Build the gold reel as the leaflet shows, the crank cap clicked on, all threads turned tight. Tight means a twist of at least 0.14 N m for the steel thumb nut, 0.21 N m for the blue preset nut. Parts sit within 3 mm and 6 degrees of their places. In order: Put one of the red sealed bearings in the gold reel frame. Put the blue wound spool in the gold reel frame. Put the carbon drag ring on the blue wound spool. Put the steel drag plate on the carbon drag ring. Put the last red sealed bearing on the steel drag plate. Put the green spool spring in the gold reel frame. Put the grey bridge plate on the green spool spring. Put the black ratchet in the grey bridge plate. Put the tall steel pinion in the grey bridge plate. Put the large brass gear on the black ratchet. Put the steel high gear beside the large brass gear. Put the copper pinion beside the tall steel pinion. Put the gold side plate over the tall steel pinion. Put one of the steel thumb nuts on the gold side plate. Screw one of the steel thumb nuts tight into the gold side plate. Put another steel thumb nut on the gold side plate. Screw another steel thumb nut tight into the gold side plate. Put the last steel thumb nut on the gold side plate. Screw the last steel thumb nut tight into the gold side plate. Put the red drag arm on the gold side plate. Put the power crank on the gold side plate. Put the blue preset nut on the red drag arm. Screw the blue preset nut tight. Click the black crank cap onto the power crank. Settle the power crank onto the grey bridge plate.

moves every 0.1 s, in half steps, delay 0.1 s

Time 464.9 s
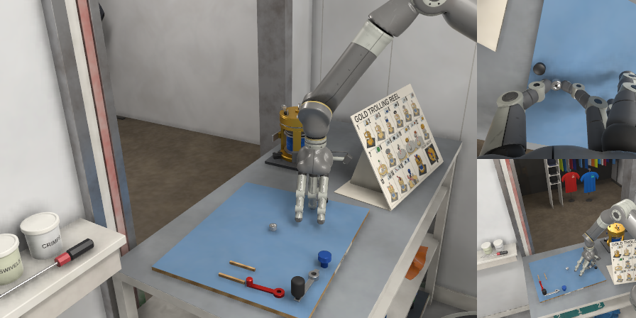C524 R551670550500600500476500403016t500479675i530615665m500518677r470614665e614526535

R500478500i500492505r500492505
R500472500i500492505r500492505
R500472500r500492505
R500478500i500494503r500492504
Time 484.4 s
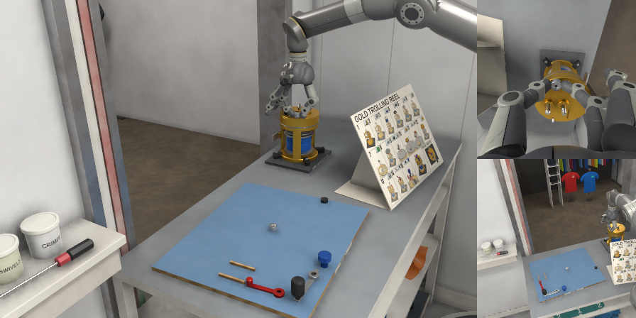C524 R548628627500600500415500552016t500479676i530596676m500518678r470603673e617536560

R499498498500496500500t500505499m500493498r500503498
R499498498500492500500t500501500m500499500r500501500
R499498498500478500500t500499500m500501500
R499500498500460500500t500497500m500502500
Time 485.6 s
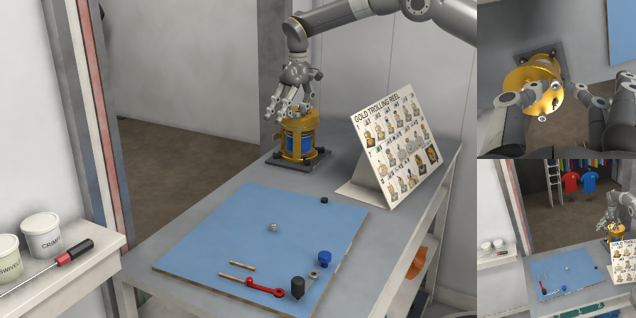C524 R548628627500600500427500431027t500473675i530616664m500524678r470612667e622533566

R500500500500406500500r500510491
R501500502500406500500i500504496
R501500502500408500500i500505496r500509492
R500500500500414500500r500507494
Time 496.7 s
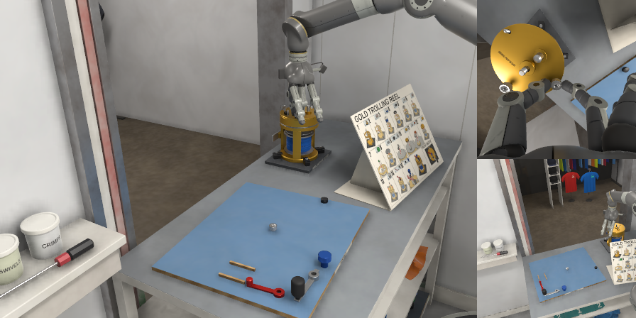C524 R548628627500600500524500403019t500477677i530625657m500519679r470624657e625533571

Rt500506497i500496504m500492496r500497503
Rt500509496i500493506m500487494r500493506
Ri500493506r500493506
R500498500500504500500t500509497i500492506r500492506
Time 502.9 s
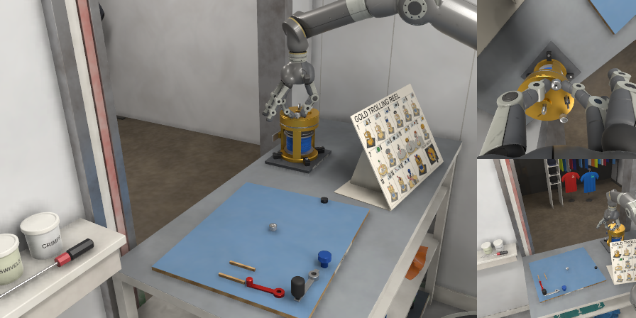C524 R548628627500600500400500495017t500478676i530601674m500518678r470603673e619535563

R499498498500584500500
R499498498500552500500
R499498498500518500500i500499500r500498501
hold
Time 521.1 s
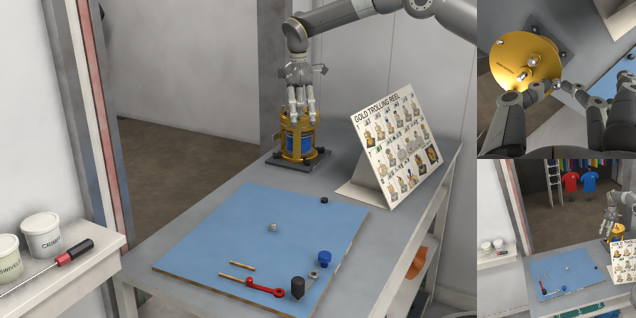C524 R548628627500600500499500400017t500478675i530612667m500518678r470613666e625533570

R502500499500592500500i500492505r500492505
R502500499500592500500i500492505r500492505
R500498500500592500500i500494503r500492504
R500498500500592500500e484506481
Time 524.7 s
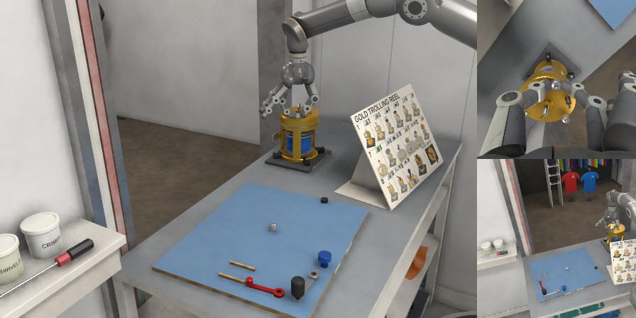C524 R548628627500600500400500493014t500479675i530614665m500516677r470614665e620535564

R500498500500522500500i500492505r500492505
R500498500502524499500i500492505r500493504
R500498500500526500500i500492505r500492504
R502498499500526500500i500493504
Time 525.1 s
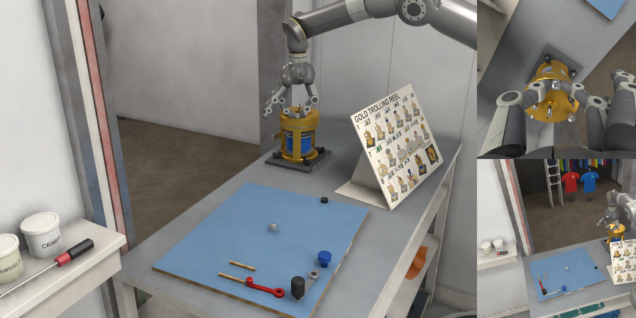C524 R548628627500600500400500509014t500479675i530604672m500516677r470605672e618535562

R502498499500526500500r500494503
R500498500500526500500r500494502
R500498500499524498500
R502498499499524498500
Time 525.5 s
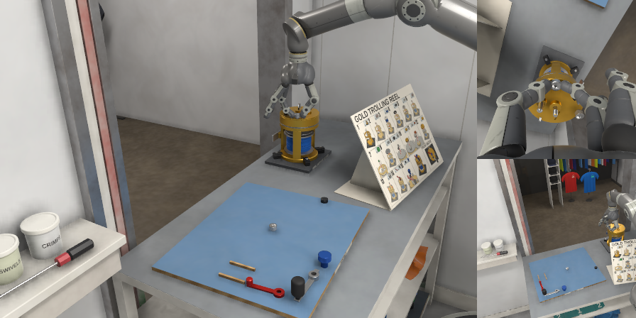C524 R548628627500600500404500528014t500479675i530598675m500516677r470597675e618535561

R502498499500526500500
R502498499500526500500
R502498499500524500500
hold
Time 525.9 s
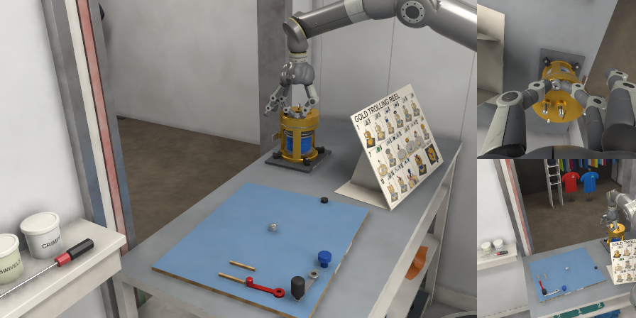C524 R548628627500600500411500546014t500479675i530598676m500517677r470594676e617535561

R501498497500506500500
hold
hold
R500498500499498498500t500521491m500466483
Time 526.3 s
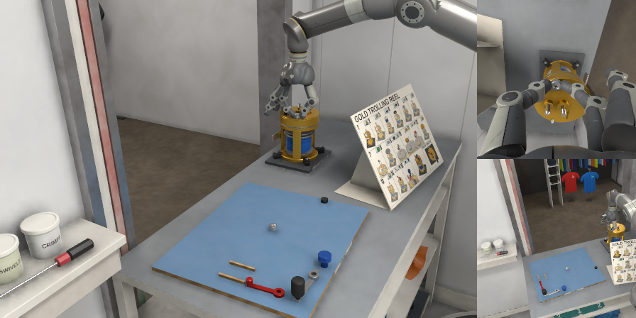C524 R548628627500600500415500552014t500479675i530598676m500517677r470594676e617535560

R500498500499496498500t500507498m500488496
R502498499500494500500t500499500m500501500
R502498499500486500500t500498500m500502500
R500500500500460500500t500497499m500502499
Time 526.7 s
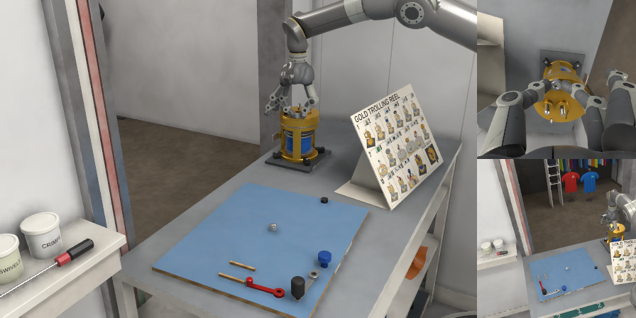C524 R548628627500600500413500549017t500478675i530598676m500518678r470594676e617536560

R500500500500438500500m500501499
R500498500500428500500t500498500i500503498m500503500r500504498
R500500500500432500500
R500500500500458500500t500501500i500510495r500511495
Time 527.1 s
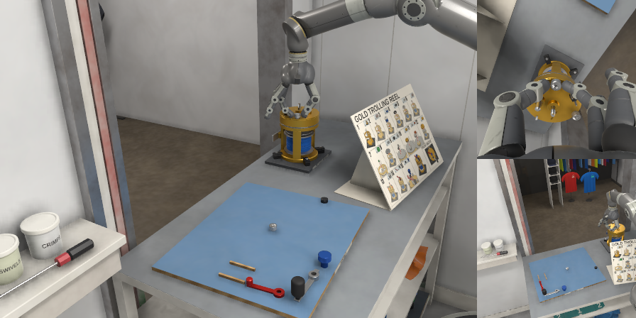C524 R548628627500600500401500510022t500475674i530598675m500521677r470595676e619535563

Rt500500501i500516490m500502500r500518490
Rt500499501i500516490
R500500500500500500500i500512491r500514491
Ri500510492r500511492
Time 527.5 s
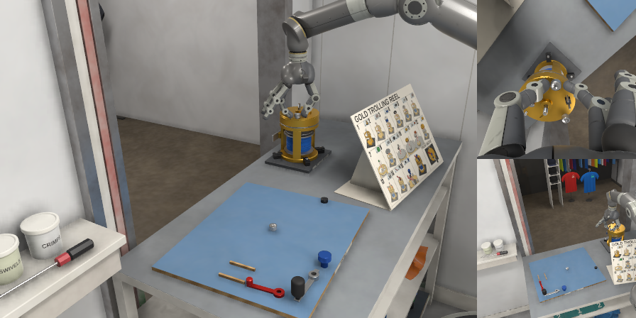C524 R548628627500600500400500491025t500475675i530613666m500523678r470611667e619534564

Ri500507494r500509493
hold
Rt500504500i500503497m500496500r500503497
hold
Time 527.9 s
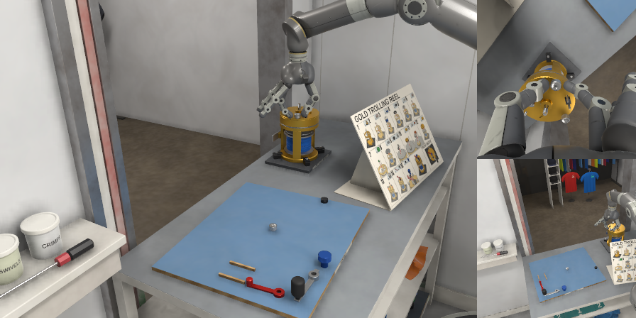C524 R548628627500600500400500491026t500474676i530623658m500524678r470623658e619534564

Rt500504500i500501499r500501499
Rt500499500m500496500
Rm500496500
Rt500501500m500501500
Rt500510497i500497503m500487495r500497502
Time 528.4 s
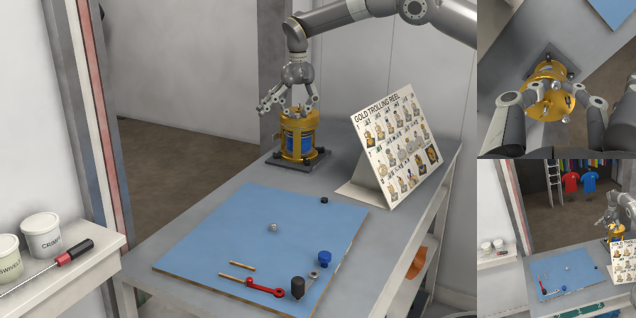C524 R548628627500600500400500491020t500476676i530625657m500519678r470625657e619534564

Rt500521492i500493506m500471486r500493506
Rt500530485i500493506m500458475r500492506
Rt500529486i500492506r500492506
R500498500500502500500t500529486i500492506m500459476r500492506
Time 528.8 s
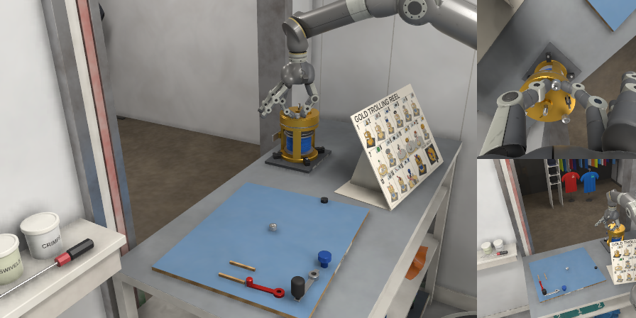C524 R548628627500600500400500491014t500479675i530618662m500517677r470617663e619535564

R500498500500508500500i500492506r500492505
R500498500502514499500i500492505r500492505
R500498500502520499500i500492505r500492505
R500498500500524500500i500492505r500492504
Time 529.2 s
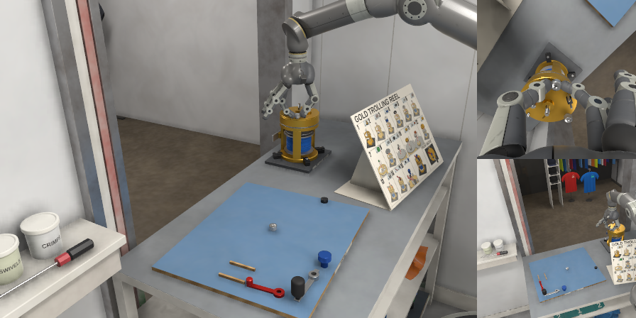C524 R548628627500600500400500499014t500479675i530608669m500517677r470608669e619535563

R500498500500524500500i500492505r500492504
R500498500500524500500i500493504r500493504
R500498500500526500500
R500498500500526500500r500496503
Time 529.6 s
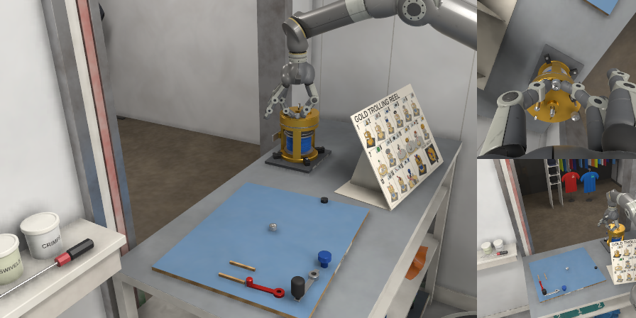C524 R548628627500600500402500517014t500479675i530599675m500517677r470599674e618535562

R500498500500526500500
R500498500500526500500
R500498500500526500500
R500498500500526500500
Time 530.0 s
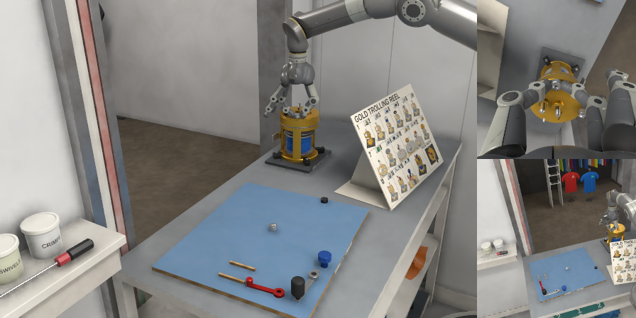C524 R548628627500600500407500536014t500479675i530598675m500517677r470596676e618535562

R500498500500526500500
R500498500500522500500
hold
hold
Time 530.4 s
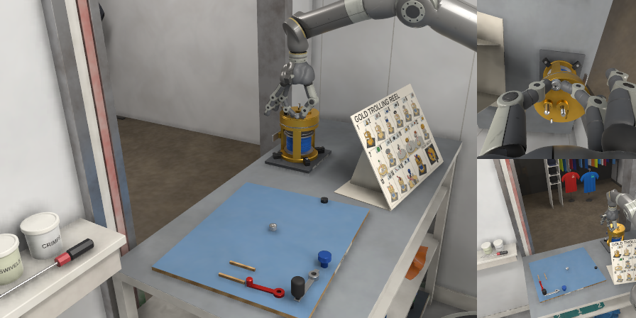C524 R548628627500600500414500551014t500479675i530598675m500517677r470596676e617535561

Rt500525489i500499500m500464481r500499500
R500498500500500500500t500511496m500484494
R500498500500494500500t500499500i500501500m500500501r500501500
R500498500500486500500t500498500i500501500m500502500r500501500
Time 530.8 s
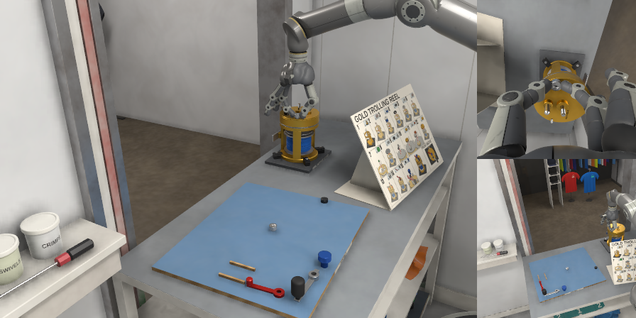C524 R548628627500600500413500550015t500479675i530597675m500517677r470595676e617535561

R502500499500462500500t500497499m500502499e500500500
R502500499499438498500m500502499
R500500500501428497500t500499500
R501500502500432500500
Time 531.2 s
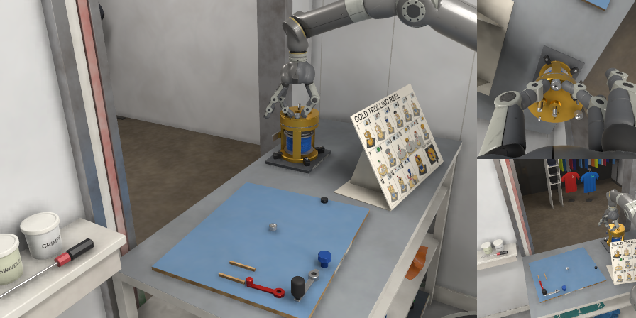C524 R548628627500600500401500517021t500476675i530599675m500521677r470596676e618535561

R500500500500458500500i500502499m500501500r500502499
Ri500513492m500502501r500515492
R499500498t500499501i500514491m500502501r500516490
Ri500514491m500502501r500518488
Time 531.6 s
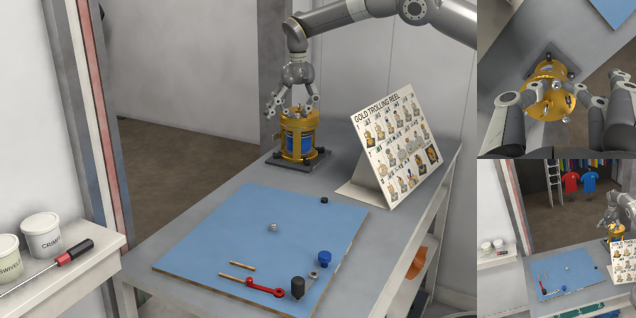C524 R548628627500600500400500491023t500475675i530605671m500522677r470605672e619535563

Ri500514490r500512491
Ri500510492r500511492
Rt500505500i500508493m500495500r500508493
hold
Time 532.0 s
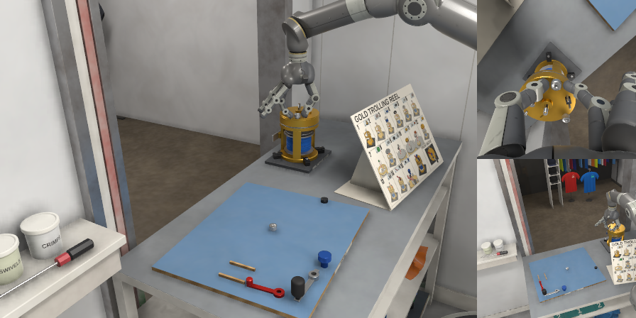C524 R548628627500600500400500492025t500474676i530621660m500523678r470621660e619535563

Rt500505500m500495500r500502498
Rt500501500m500499500
Rt500511496i500497502m500483493r500503498
Rt500522490i500493506m500467483r500498501
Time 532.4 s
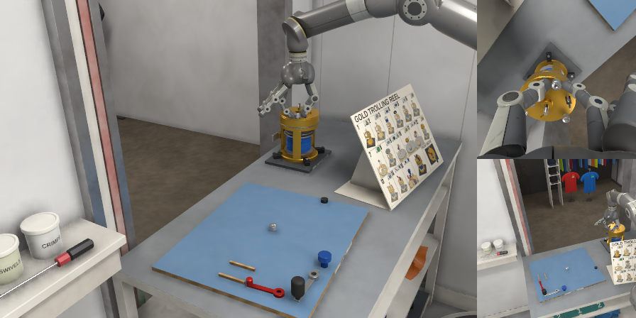C524 R548628627501600500400501492018t500478676i530624657m500519678r470621660e619535563

Rt500530485i500492506m500456474r500493505
Ri500492506m500458475r500492506
R500498500500502500500i500492506m500458475r500492506
R500498500500508500500i500492505r500492505
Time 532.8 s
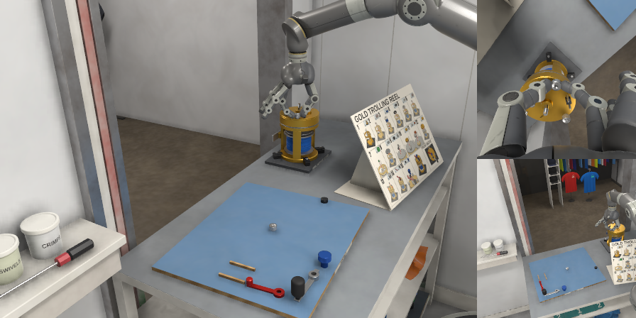C524 R548628627501600500400501492014t500480675i530615665m500517677r470615665e619535563

R500498500500514500500i500492505r500492505
R500498500500520500500i500492505r500492505
R500498500500524500500i500492505r500492505
R500498500500526500500i500492505r500492505
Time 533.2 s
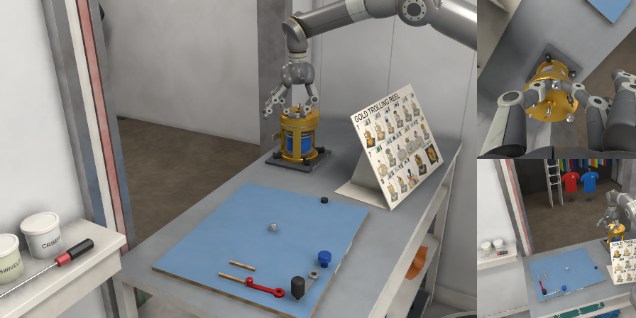C524 R548628627500600500400500504014t500480675i530605671m500517677r470605671e619535563

R500498500500526500500i500492504r500492504
R500498500500526500500
R501498502500526500500
R502498503500526500500i500498501r500498501
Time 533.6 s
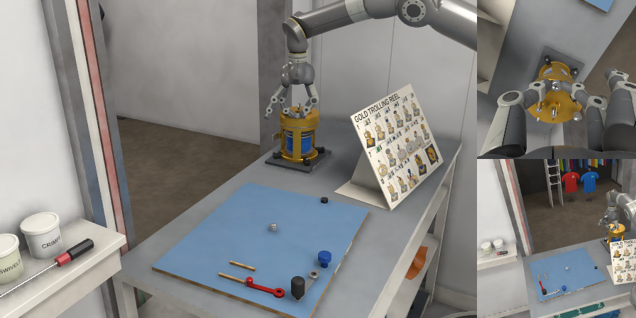C524 R548628626500600500403500523014t500480675i530596675m500517677r470596676e618535562

R503498505500526500500
R503498505502526499500
R503498505502526499500
R504498507502526499500
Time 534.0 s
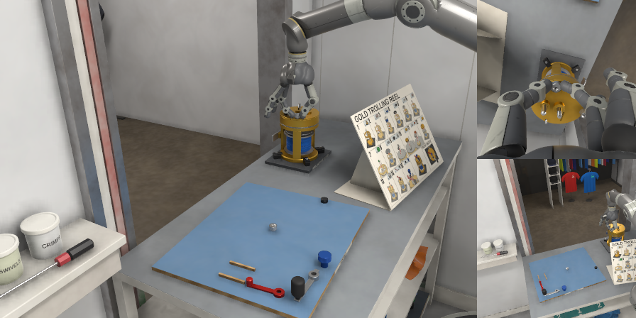C524 R547628626500600500409500541013t500480675i530595676m500516677r470595676e617535561

R505498509502520499500
R507498512502510499500
R512498516m500462478
hold
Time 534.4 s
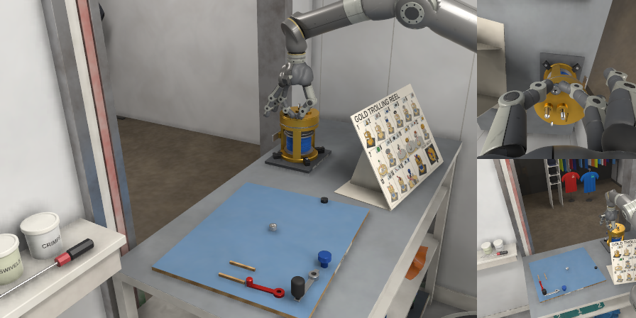C524 R546628625500600499414500551008t500482674i530595676m500513676r470595676e617536560

hold
Rt500514494m500480490
Rt500499500m500499500
Rt500499500m500501500
R510498513t500498500m500501500
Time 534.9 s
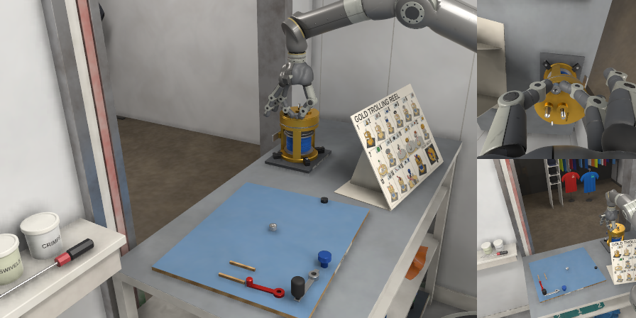C524 R547628625500600499414500551012t500480675i530595676m500516677r470595676e617536560

R509500511t500498499m500501499
Rt500495499i500508496m500505499r500508496
R502502503500500500500t500493500i500517491m500506500r500517491
R499500498i500522486m500507501r500522486
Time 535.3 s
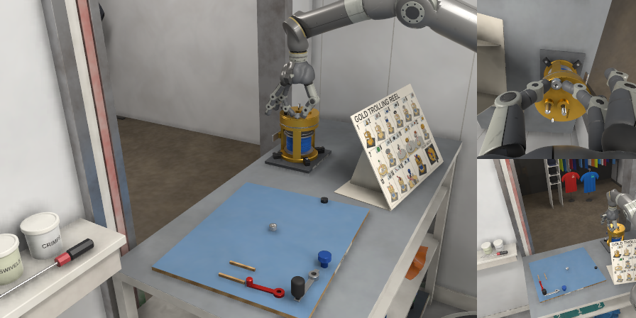C524 R548628627500600500414500552022t500476674i530599674m500521677r470599674e617536561

Rt500497501m500504501r500519487
Ri500513490r500513490
Rt500500501r500507494
R501500502i500505496r500503497
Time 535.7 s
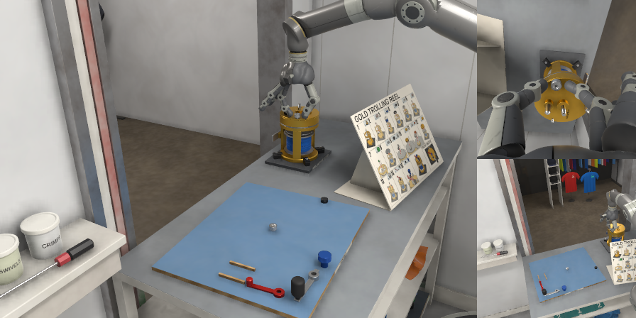C524 R548628627500600500414500552031t500471675i530621660m500526678r470622659e617536560

Ri500503498r500503497
Rr500505496
hold
Rr500503497
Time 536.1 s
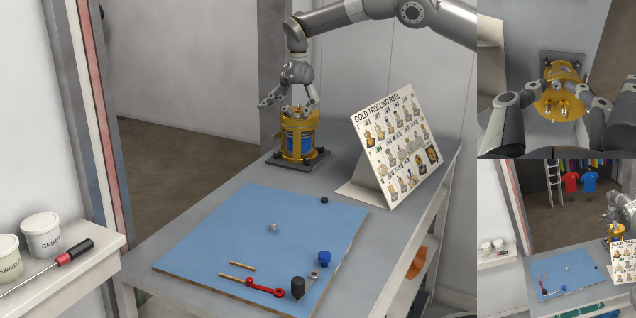C524 R548628627500600500414500552031t500471676i530624658m500526678r470623658e617536560

Ri500502498
R503498501
hold
R500500500
hold
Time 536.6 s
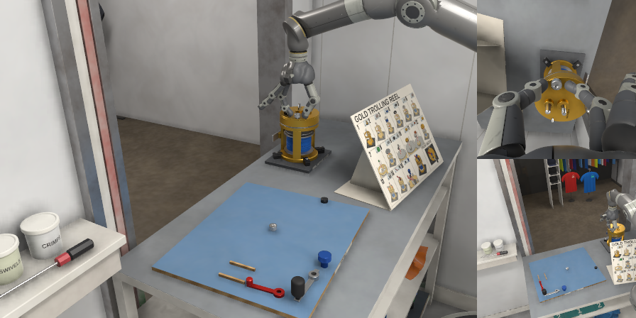C524 R548627627500600500414500552031t500472676i530623659m500526678r470625657e617535560

hold
Rt500502499i500502498m500497499r500499501
R500498500500498500500t500509497i500499501m500488496r500495504
R500500500500492500500t500504499i500502498m500495499r500499501
